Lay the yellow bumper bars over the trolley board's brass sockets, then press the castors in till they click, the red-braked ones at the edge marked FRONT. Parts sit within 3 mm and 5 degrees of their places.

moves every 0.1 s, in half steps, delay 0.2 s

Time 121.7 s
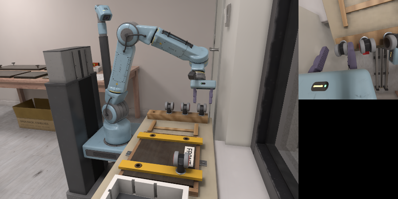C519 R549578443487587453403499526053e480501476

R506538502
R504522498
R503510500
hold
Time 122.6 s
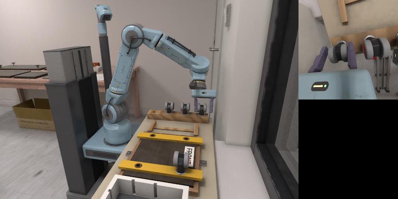C519 R550585444487587452403500526048e484503474

R498500499500500500460
R498500499500500500490
R500500500500500500490
R500496500500500500490
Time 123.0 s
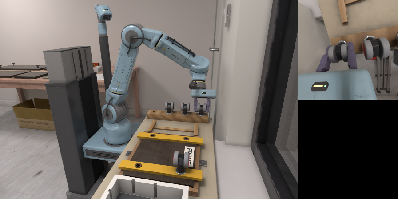C519 R550585443487587452403500526038e484503474

R500488500
R500476500
R500464500
R489458487
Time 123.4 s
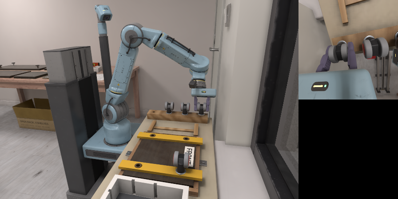C519 R550582443487587452403500526038e483502474

R470460463
R452472441
R439486427
R434496421
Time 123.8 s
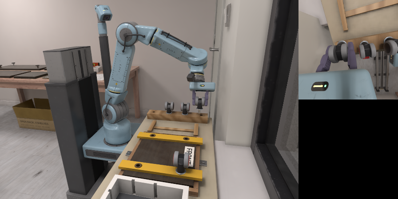C519 R544575436487587453403500526038e476500476

R433498418
R435500419
R432500419
R434498421
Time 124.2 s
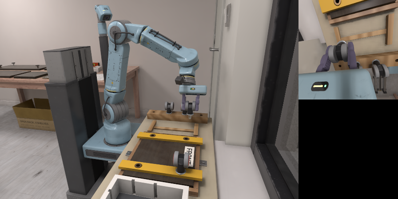C519 R529574419487587453403500526038e469498477

R434498421
R434500421
R432500419
R433500418
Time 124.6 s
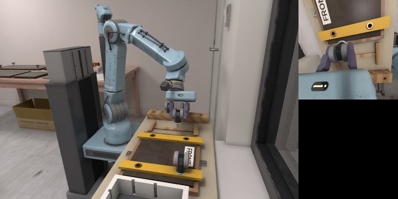C519 R515574402487587453403500526038e465498475

R435498419
R433500418
R432502419
R434506423
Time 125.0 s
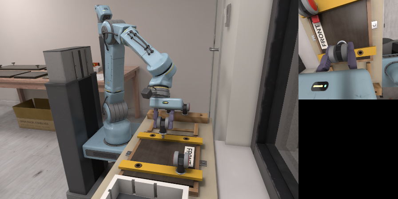C519 R500574384487587453403500526038e464499470

R443510429
R455512443
R468510462e493506473
R482506480
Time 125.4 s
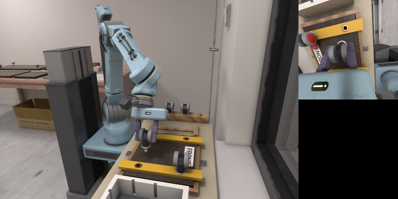C519 R488576369487587453403500526038e463501462

hold
hold
hold
hold
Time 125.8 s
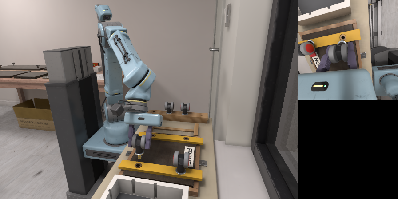C519 R486577367487587453403500526038e462501460

R496504482
R492510467
R494516474
R499516492500498500500
R500522500
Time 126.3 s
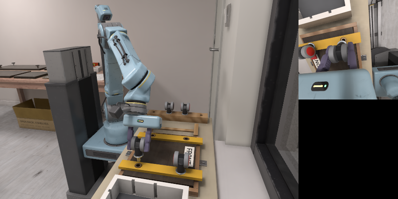C519 R484579362487587453404500526038e463502456

R500530500
R500534500502500501500
R500532500503500502500
R499536502
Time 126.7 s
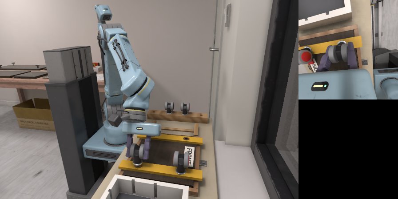C519 R484584362487587453403500525038e464503454

R499546502506500505500
R499546502
hold
hold
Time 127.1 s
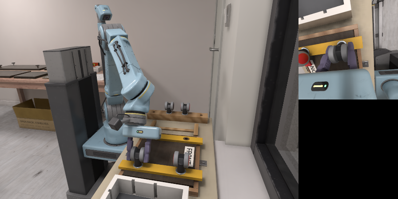C519 R484586362487587453403499525039e464503453

R500536500
R500534500
R500520500503500502500
R500506500500500500500
R500500500
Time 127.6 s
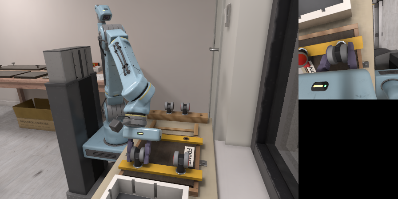C519 R484586362487587453403499526038e464504453

R500496500
hold
hold
R500496500498500499515
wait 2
